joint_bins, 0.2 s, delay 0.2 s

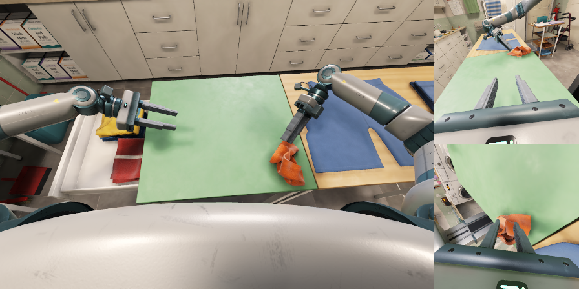R joints 49 51 -63 88 -66 102 -170, 439 -282 877, -63 46 -62, 14 -72 -68, 39. L joints 56 68 -81 118 -46 36 -79, 465 157 970, 3 -91 -42, -100 -4 0, 50. Torso joints 762. Base. Head 0 63. Camera 118 0 1466, 45 0 -89, 0 -100 0

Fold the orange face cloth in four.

126 129 128 133 127 124 134 77 128 128 128 128 128 128 128 100 128 128 128 128 128 128
